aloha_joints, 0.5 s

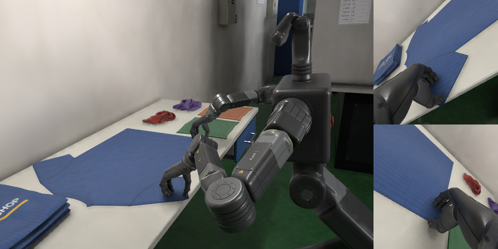R joints 62 58 -67 117 -141 72 -119, 497 -241 816, 1 0 -100, 100 -2 1, 38, tips 15 20 124, 21 73 126, 4 73 125, -12 74 122, -27 76 109. L joints 39 68 -50 137 34 -76 64, 392 247 816, 1 -1 -100, -100 1 -1, 38, tips 15 -20 124, 21 -73 125, 4 -73 125, -12 -74 122, -28 -76 109. Torso joints 231. Base. Camera -35 1108 1405, 38 -86 -33, -92 -40 -3
[0.680, 1.182, -0.874, 2.390, 0.591, -1.320, 1.116, 0.40, 0.015, -0.020, 0.124, 0.021, -0.073, 0.125, 0.004, -0.073, 0.125, -0.012, -0.074, 0.122, -0.028, -0.076, 0.109, 1.083, 1.009, -1.178, 2.034, -2.456, 1.249, -2.081, 0.39, 0.015, 0.020, 0.124, 0.021, 0.073, 0.126, 0.004, 0.073, 0.125, -0.012, 0.074, 0.122, -0.027, 0.076, 0.109, 0.231, 0.000, 0.000, 0.000]

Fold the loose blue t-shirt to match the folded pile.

[0.685, 1.172, -0.876, 2.374, 0.596, -1.320, 1.106, 0.29, 0.015, -0.026, 0.124, 0.021, -0.069, 0.125, 0.004, -0.068, 0.125, -0.012, -0.065, 0.122, -0.028, -0.068, 0.109, 1.085, 1.000, -1.180, 2.012, -2.447, 1.244, -2.094, 0.26, 0.015, 0.026, 0.124, 0.021, 0.064, 0.126, 0.004, 0.065, 0.125, -0.012, 0.065, 0.122, -0.027, 0.067, 0.109, 0.230, 0.000, 0.000, 0.000]
